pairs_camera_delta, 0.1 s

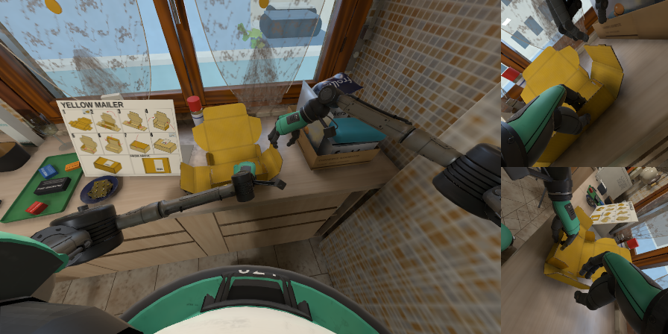R 120 -86 625, 0 46 89, -100 2 -1, 33, tips 15 23 124, 23 71 126, 6 71 125, -10 40 66, -21 39 59. L -2 53 651, 0 48 87, -1 87 -48, 5, tips 17 -45 122, 22 -77 129, 6 -54 125, -10 -43 56, -22 -41 51. Base. Head 3 50. Camera 578, 0 -64 -77

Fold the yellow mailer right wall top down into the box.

R: position x=-9 y=+14 z=+12 rotation rx=+0.1 ry=+0.2 rz=+0.1 grip=+1 thumb thumb_x=+0 thumb_y=-1 thumb_z=+0 index index_x=+0 index_y=+0 index_z=+0 middle middle_x=+0 middle_y=+0 middle_z=+0 ring ring_x=+0 ring_y=+0 ring_z=+0 little little_x=+0 little_y=+0 little_z=+0 | L: position x=+0 y=+0 z=+0 rotation rx=-0.1 ry=-0.1 rz=-0.2 grip=-5 thumb thumb_x=+2 thumb_y=-25 thumb_z=-14 index index_x=+0 index_y=-1 index_z=+0 middle middle_x=-3 middle_y=+28 middle_z=-19 ring ring_x=+0 ring_y=+0 ring_z=+0 little little_x=+1 little_y=+1 little_z=+1 | base forward=+0 left=+0 turn_left=+0.0
